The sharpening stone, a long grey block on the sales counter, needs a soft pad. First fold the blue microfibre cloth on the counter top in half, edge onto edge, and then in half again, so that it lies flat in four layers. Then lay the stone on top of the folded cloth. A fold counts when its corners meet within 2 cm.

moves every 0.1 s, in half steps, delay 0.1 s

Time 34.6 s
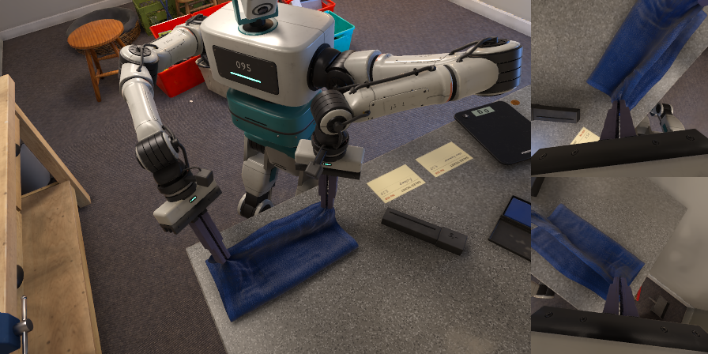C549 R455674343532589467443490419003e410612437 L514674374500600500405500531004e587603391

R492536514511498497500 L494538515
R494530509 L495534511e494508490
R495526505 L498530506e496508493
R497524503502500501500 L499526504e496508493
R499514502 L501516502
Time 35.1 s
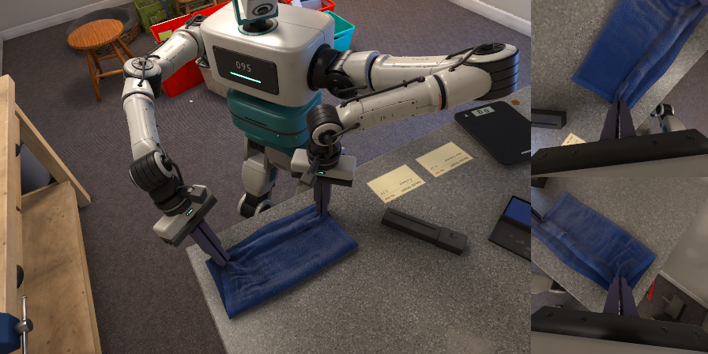C549 R453684347535590476444500417003e410619436 L512684378500600500405500531004e585603388

hold
hold
R498502499500500500531 L500504500501500498530
hold
hold
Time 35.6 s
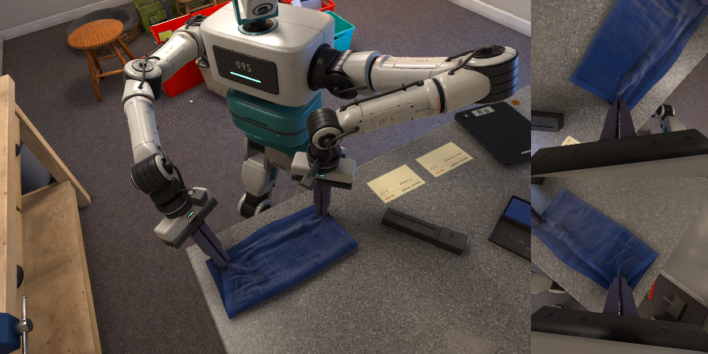C549 R453685347535590476444500417003e410620436 L512686378500600500405500531004e585604387

hold
hold
L500500500
R502496501 L500496500
R499482504 L500482500
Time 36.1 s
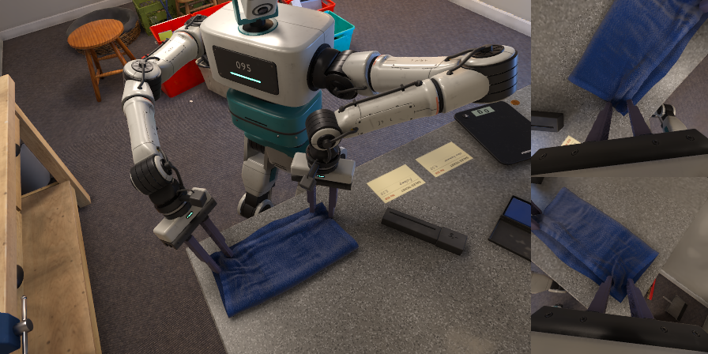C549 R453686347535591476444500417034e410620436 L512686378500600500405500531034e585603387

R495466505 L500466500
R488452507 L500450500
R485444509 L497442497
R483446508500498500500 L481442478498500501500
R483456508500496500500 L464450457
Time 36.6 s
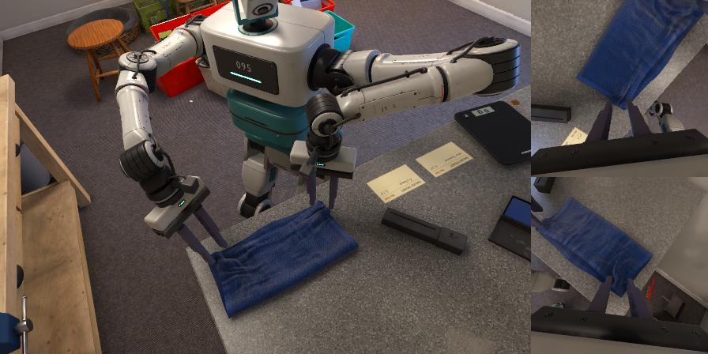C549 R451677348535591476444500417034e408614437 L512677378500600500405500531034e585600390

R484474504499496498500 L447472441496500501500
R489490501499494496540 L435492431493500502540
R494498500499494496540 L431500426493500502540
R494498498499494498540 L431500424493500502540
R492498500499494498540 L431500424493500504540
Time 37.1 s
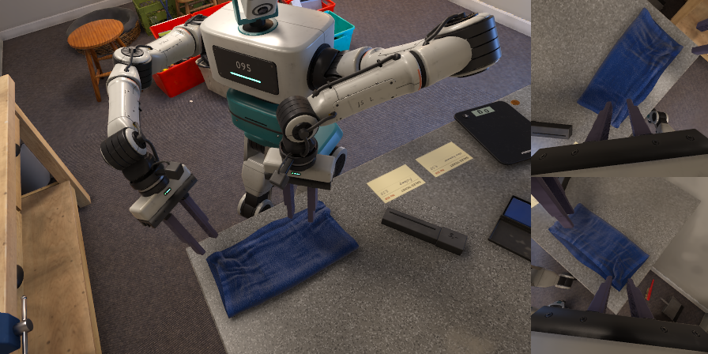C549 R447669350538589477448500415034e406612439 L497669361499600496405501531034e568586385

R494500500499496498529 L433500424493500504540e433500470
R494500500499496498500 L433502424491500504530e440520461
R494500500499494498500 L433502424491500504500e443534458
R494502498499494498500 L436500423493498504500e437528465
R496504499499494498500 L436502423493500504500e430518475
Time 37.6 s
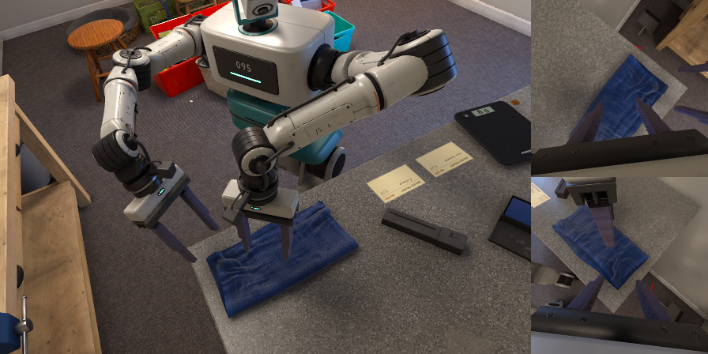C549 R445669350542588478453500412074e405614439 L478669341497599489405500531074e548588375

R496506499499494498500 L436506427491500504500e428516481
R494512498499496496500 L443514433491500502500e440534478
R499524498499498498500 L461526452493500502500e463544476
R501530496 L482536473e486538482
R502520499 L495522486e497522489
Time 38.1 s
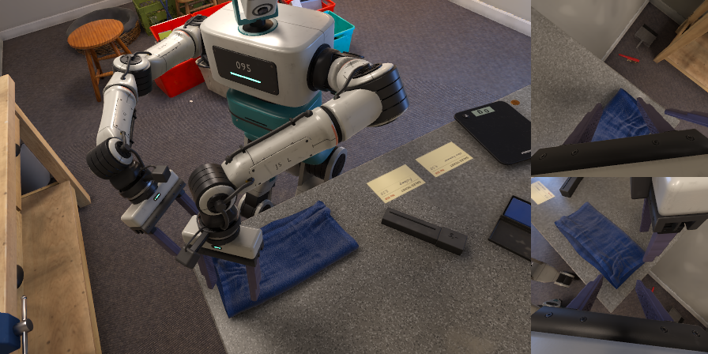C549 R444672349545587478456500410075e404617438 L462672323495599484405500531080e531596369

hold
L500500500
hold
hold
hold
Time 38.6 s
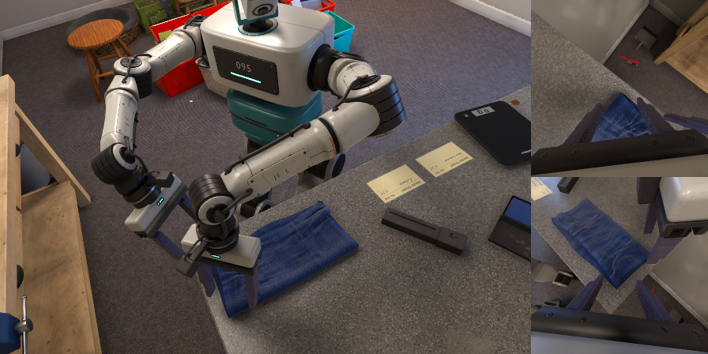C549 R444674349545587478456500410075e404618438 L461675322494598483405500531080e531599367

hold
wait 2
L518500517502508499460
L537498539503518497460
R502498501 L552496553503526497460
L560498561505530495460
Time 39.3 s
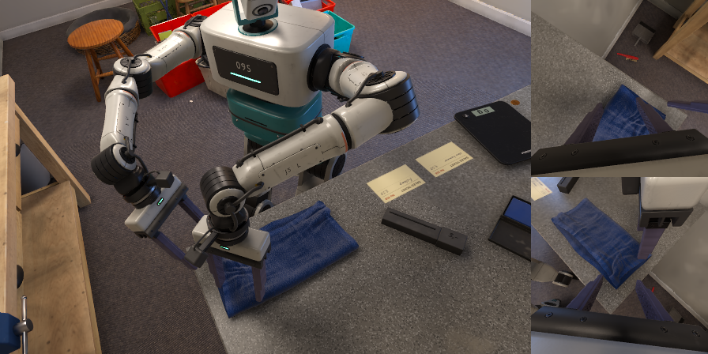C549 R444674349545587478456500410075e404618438 L465675326494599485407501537077e536598368

R500500500 L565498567508532494479
L567498567508532494500
L566498569508532494500
L568498570508534494500
L569498568508534494500e570526518
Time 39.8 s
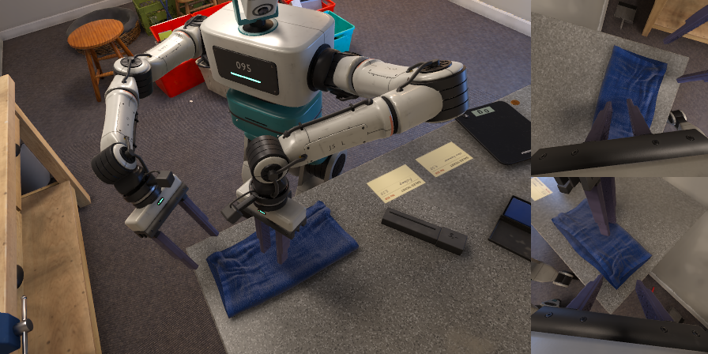C549 R444674349545587478456500410075e404618438 L484674346495600492425502566034e557598372

L567498567508534494500e565530519
L565498567506534493500e560530522
L564500564506532493500e554532523
L556504554506526493500e545534518
L548508546505518495500
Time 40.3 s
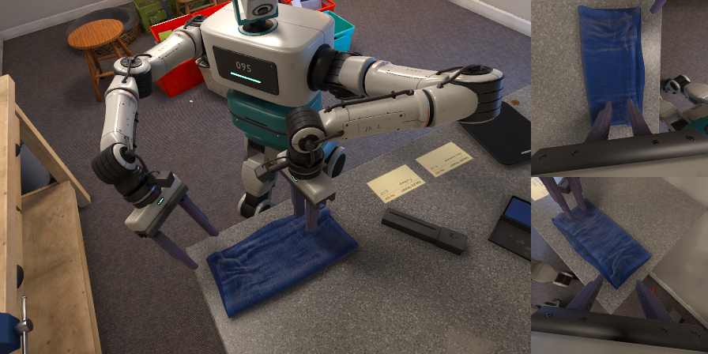C549 R444674349545587478456500410075e404618438 L501673363498600497447501585034e576607378

L539514539
L531518531502502499500
L518512517
hold
L500500500501500498500
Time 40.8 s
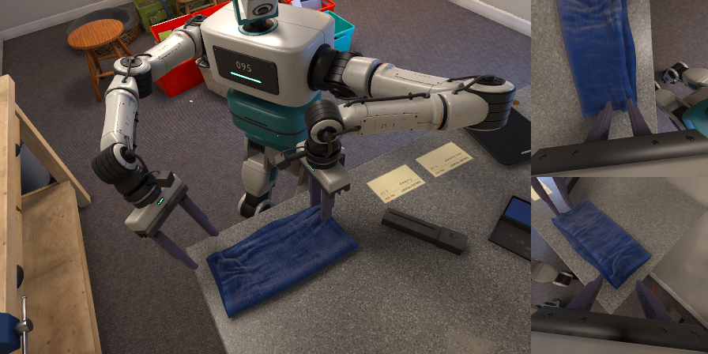C549 R444674349545587478456500410075e404618438 L510677372499600500454500589034e585616383

hold
L500504500
L499516502
L498528501
L496534501
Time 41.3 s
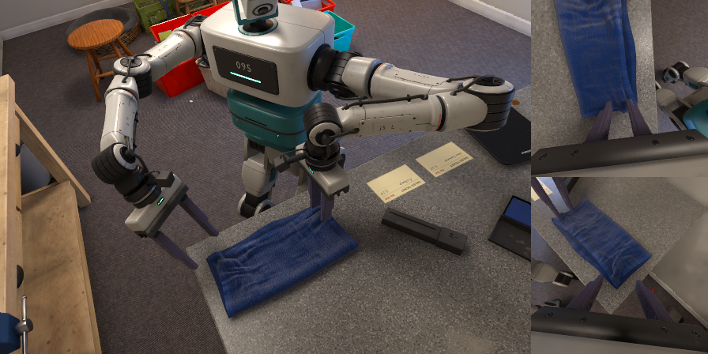C549 R444674349545587478456500410075e404618438 L510679372500600500454500589034e585616382

L498536501
L498532501
L500524500
L500512500
hold
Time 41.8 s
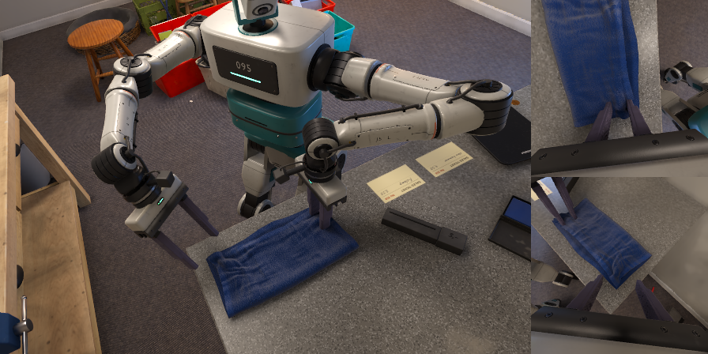C549 R444674349545587478456500410075e404618438 L510687373500600500454500589034e584617382

L500504500500500500490
L500504500500500500490
L500502500500500500490
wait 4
L500504500502500501490
L500504500502500501490
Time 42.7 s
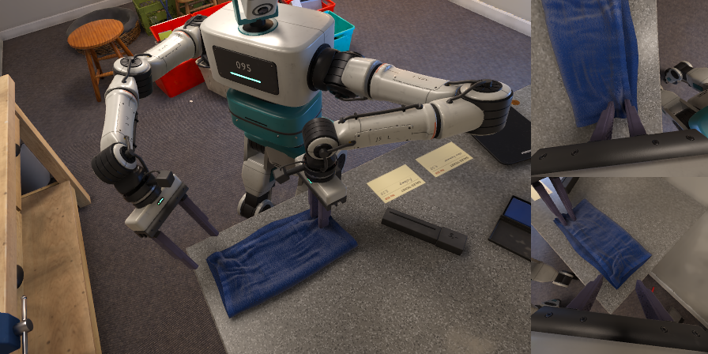C549 R444674349545587478456500410075e404618438 L510687373500600499454500589024e584617382

L502502501500500500492
L502502501500500500492
L500504500500500500495
L500504500501500498495
hold
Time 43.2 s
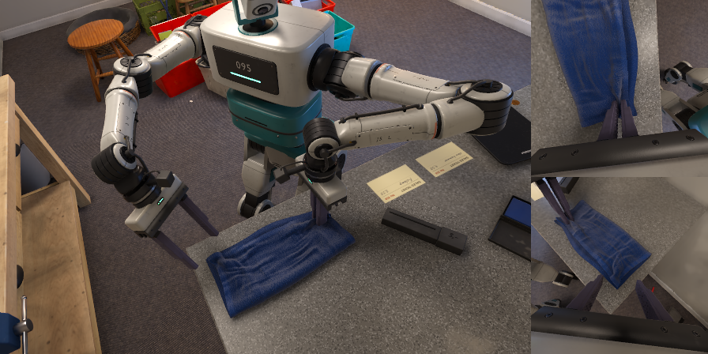C549 R444674349545587478456500410075e404618438 L510687373499600500455500589008e584617382

hold
L502498499
L503492495
L504484491
L505476489
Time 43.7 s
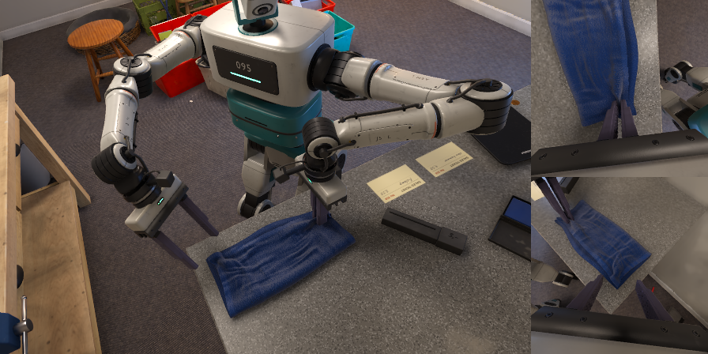C549 R444674349545587478456500410075e404618438 L510686372500600500455500589007e584617382

L504474491
L504478493
L501488496
hold
hold
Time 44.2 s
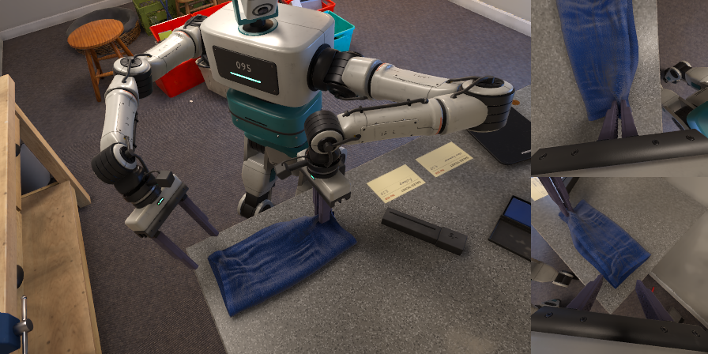C549 R444674349545587478456500410075e404618438 L511681370500600500455500589007e585616382

L495504511
L491510520
L494520513
L501526498
L505524489501500502500
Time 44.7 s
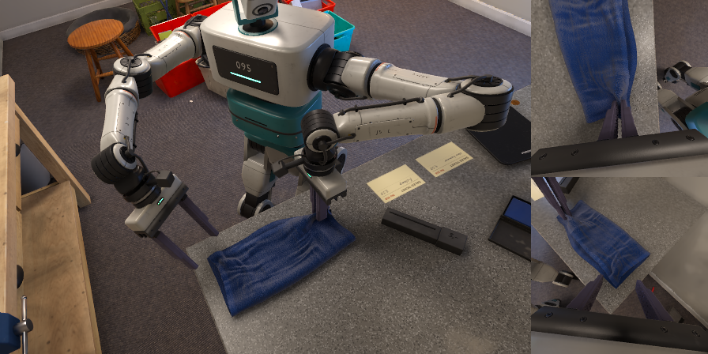C549 R444674349545587478456500410075e404618438 L510683373501600500454501589007e584615382

L507520487
L504512493
hold
L501504498
hold
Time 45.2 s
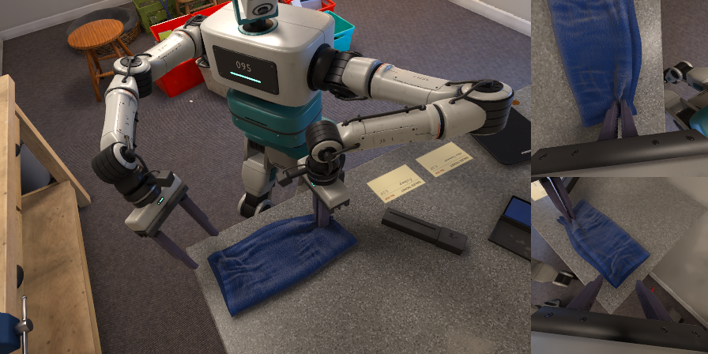C549 R444674349545587478456500410075e404618438 L511687371500600500454499589007e585618382

L500500500
hold
hold
hold
L500500500
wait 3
L500500500
hold
hold
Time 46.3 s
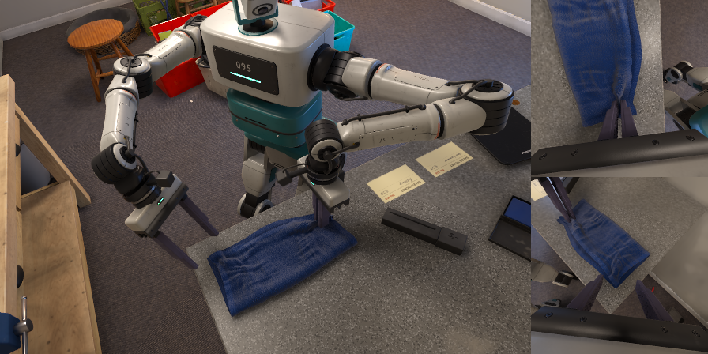C549 R444674349545587478456500410075e404618438 L511686371500600500454500589007e585617382

hold
hold
L500502500500500500527
hold
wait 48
L501492498
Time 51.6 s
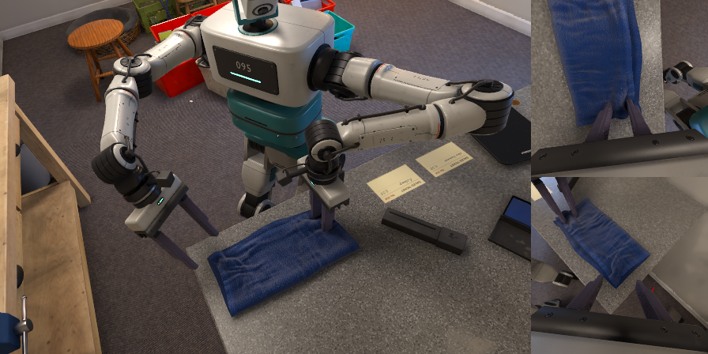C549 R444674349545587478456500410075e404618438 L511686371500600500454500589034e585617382

L501478498
L501462498
L501448498
L492442492500498500500
L477446479498494499500
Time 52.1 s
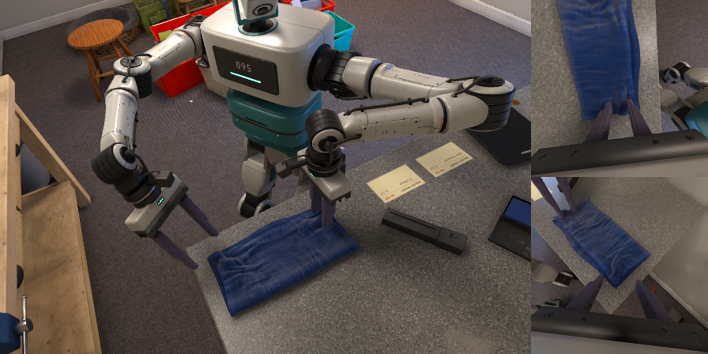C549 R444674349545587478456500410075e404618438 L511678370499600500454500589034e585615383

L460460463498486501500
L443480448497478503500
L433494439495472505540e441460474
L429498434494470507540
L427498431494470507540
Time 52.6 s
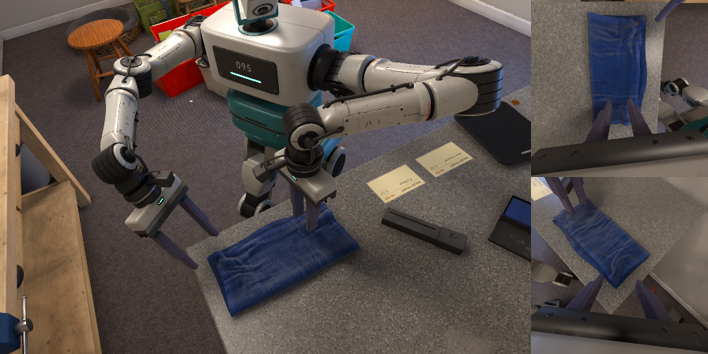C549 R444674349545587478456500410075e404618438 L499669359498600497441501580034e573602378

L428498429492470506540
L426500429492470506540
L426500429492470506540
L426500429492470506540e422496481
L428500429494470507538
